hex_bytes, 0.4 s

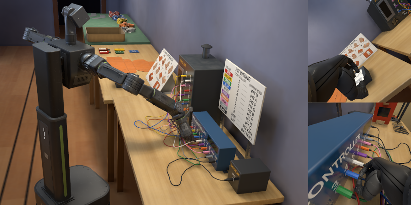R 271 960 1614, 45 85 29, 21 22 -95, 0, tips 14 33 89, 16 45 91, 5 38 53, -9 36 47, -18 35 43. L -408 832 2387, 34 94 8, -91 35 -21, 13, tips 14 -21 90, 14 -58 91, 5 -36 62, -8 -34 56, -18 -33 50. Base. Camera 994, 2 42 91, 100 -5 0

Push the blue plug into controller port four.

7D18087F3800800800FE87F777A83E7E289583B8007F783D8027F78298017F78247FD7FA806800800800D4D800800800800800800800800800800800800800800800800800800
